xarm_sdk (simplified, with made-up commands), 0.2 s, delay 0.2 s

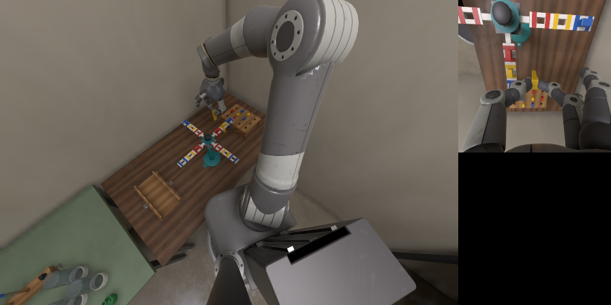R 580 -7 298, 6 2 -100, 88 47 6, 7, tips 0 -16 175, 30 95 177, 0 15 177, -30 96 176. Base. Camera 3 133 869, 47 -18 -86, -36 -93 0
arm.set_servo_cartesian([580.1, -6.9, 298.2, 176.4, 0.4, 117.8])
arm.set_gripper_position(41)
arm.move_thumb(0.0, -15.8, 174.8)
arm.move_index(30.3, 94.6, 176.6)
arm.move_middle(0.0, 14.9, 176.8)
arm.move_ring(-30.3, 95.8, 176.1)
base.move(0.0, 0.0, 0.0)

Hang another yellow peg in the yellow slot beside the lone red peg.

arm.set_servo_cartesian([507.8, 73.9, 342.8, 176.8, -0.2, 117.8])
arm.set_gripper_position(0)
arm.move_thumb(0.0, 4.0, 165.7)
arm.move_index(30.3, 94.2, 176.7)
arm.move_middle(0.0, -15.5, 160.9)
arm.move_ring(-30.3, 95.7, 176.2)
base.move(0.3, 0.0, 0.0)
